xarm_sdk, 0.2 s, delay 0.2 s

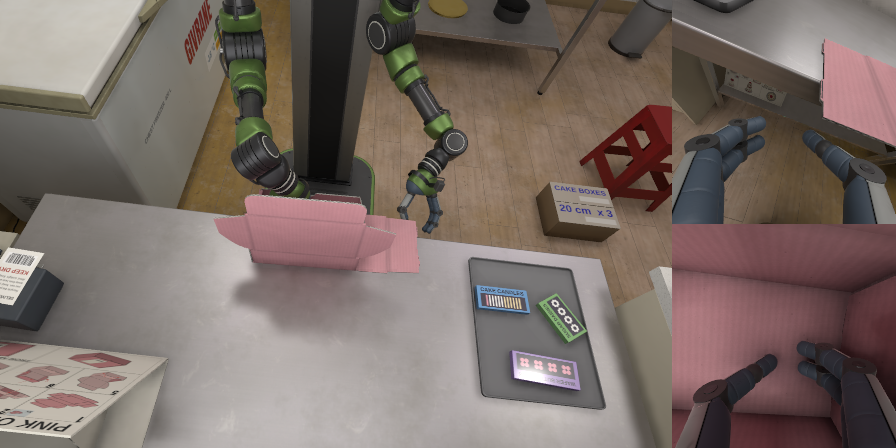R 515 -45 799, 22 -2 -98, 23 -97 7, 21, tips 0 -16 143, 12 22 147, -12 22 145. L 424 293 740, 79 3 -61, 20 -96 20, 40, tips 0 29 146, 12 -28 147, -12 -28 147. Base. Camera 984 46 1624, -52 2 -85, -9 99 8
right.set_servo_cartesian([515.2, -45.1, 799.3, 175.6, -11.7, 14.4])
right.set_gripper_position(140)
right.move_thumb(0.0, -15.8, 142.9)
right.move_index(11.5, 22.3, 146.7)
right.move_middle(-11.5, 21.9, 145.0)
left.set_servo_cartesian([424.4, 292.6, 740.4, 161.8, -49.8, 25.6])
left.set_gripper_position(270)
left.move_thumb(0.0, 29.1, 145.6)
left.move_index(11.5, -27.9, 146.7)
left.move_middle(-11.5, -28.2, 146.8)
base.move(0.0, 0.0, 0.0)

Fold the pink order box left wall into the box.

right.set_servo_cartesian([513.6, -45.0, 789.9, 176.0, -11.6, 14.3])
right.set_gripper_position(192)
right.move_thumb(0.0, -22.4, 145.1)
right.move_index(11.5, 22.4, 146.7)
right.move_middle(-11.5, 22.6, 146.8)
left.set_servo_cartesian([431.9, 288.2, 744.0, 161.8, -49.8, 26.1])
left.set_gripper_position(271)
left.move_thumb(0.0, 28.8, 145.4)
left.move_index(11.5, -28.4, 146.7)
left.move_middle(-11.5, -28.3, 146.7)
